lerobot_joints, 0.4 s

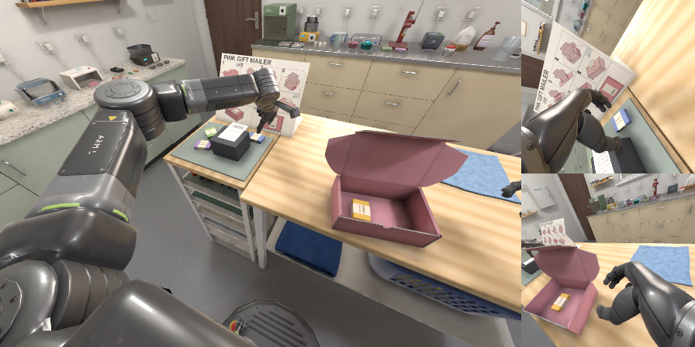R joints 68 71 -58 72 135 -65 -4, 521 -380 1011, -13 78 -61, 99 17 0, 42, tips 15 18 124, 24 75 126, 6 75 125, -10 40 66, -21 39 60. L joints 102 37 -101 78 59 -68 39, 652 277 968, 1 36 -93, -100 6 1, 60, tips 15 -9 125, 24 -84 125, 6 -84 125, -10 -40 67, -22 -39 60. Torso joints 265. Base. Head 24 44. Camera 99 32 1354, 61 29 -74, 41 -91 -3
{"right_j1.pos": 67.6, "right_j2.pos": 71.0, "right_j3.pos": -57.6, "right_j4.pos": 71.7, "right_j5.pos": 134.6, "right_j6.pos": -65.1, "right_j7.pos": -4.1, "right_grip.pos": 44, "right_thumb_x.pos": 14.9, "right_thumb_y.pos": 18.5, "right_thumb_z.pos": 124.2, "right_index_x.pos": 23.7, "right_index_y.pos": 75.3, "right_index_z.pos": 125.5, "right_middle_x.pos": 6.5, "right_middle_y.pos": 75.3, "right_middle_z.pos": 125.3, "right_ring_x.pos": -9.6, "right_ring_y.pos": 40.2, "right_ring_z.pos": 66.4, "right_little_x.pos": -20.9, "right_little_y.pos": 39.2, "right_little_z.pos": 59.6, "left_j1.pos": 102.0, "left_j2.pos": 37.1, "left_j3.pos": -101.5, "left_j4.pos": 77.7, "left_j5.pos": 58.7, "left_j6.pos": -68.2, "left_j7.pos": 38.5, "left_grip.pos": 62, "left_thumb_x.pos": 15.0, "left_thumb_y.pos": -9.5, "left_thumb_z.pos": 124.7, "left_index_x.pos": 23.7, "left_index_y.pos": -84.4, "left_index_z.pos": 125.3, "left_middle_x.pos": 5.9, "left_middle_y.pos": -83.9, "left_middle_z.pos": 125.2, "left_ring_x.pos": -9.8, "left_ring_y.pos": -40.0, "left_ring_z.pos": 66.5, "left_little_x.pos": -21.5, "left_little_y.pos": -38.7, "left_little_z.pos": 60.0, "t1.pos": 265.4, "forward.pos": 0.0, "left.pos": 0.0, "turn_left.pos": 0.0, "pan.pos": 24.1, "tilt.pos": 44.0}

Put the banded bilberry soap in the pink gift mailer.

{"right_j1.pos": 67.5, "right_j2.pos": 71.1, "right_j3.pos": -57.6, "right_j4.pos": 71.8, "right_j5.pos": 134.7, "right_j6.pos": -65.1, "right_j7.pos": -4.1, "right_grip.pos": 44, "right_thumb_x.pos": 15.1, "right_thumb_y.pos": 18.5, "right_thumb_z.pos": 124.3, "right_index_x.pos": 23.7, "right_index_y.pos": 75.5, "right_index_z.pos": 125.6, "right_middle_x.pos": 6.4, "right_middle_y.pos": 76.0, "right_middle_z.pos": 125.5, "right_ring_x.pos": -9.7, "right_ring_y.pos": 40.3, "right_ring_z.pos": 66.7, "right_little_x.pos": -21.4, "right_little_y.pos": 39.8, "right_little_z.pos": 59.2, "left_j1.pos": 99.9, "left_j2.pos": 34.0, "left_j3.pos": -100.6, "left_j4.pos": 61.6, "left_j5.pos": 62.3, "left_j6.pos": -60.5, "left_j7.pos": 25.5, "left_grip.pos": 63, "left_thumb_x.pos": 15.0, "left_thumb_y.pos": -9.2, "left_thumb_z.pos": 124.8, "left_index_x.pos": 23.6, "left_index_y.pos": -84.6, "left_index_z.pos": 125.3, "left_middle_x.pos": 6.0, "left_middle_y.pos": -83.3, "left_middle_z.pos": 125.2, "left_ring_x.pos": -9.9, "left_ring_y.pos": -40.0, "left_ring_z.pos": 66.2, "left_little_x.pos": -21.3, "left_little_y.pos": -38.7, "left_little_z.pos": 60.1, "t1.pos": 265.7, "forward.pos": -0.2, "left.pos": -0.2, "turn_left.pos": 0.0, "pan.pos": 24.1, "tilt.pos": 44.0}
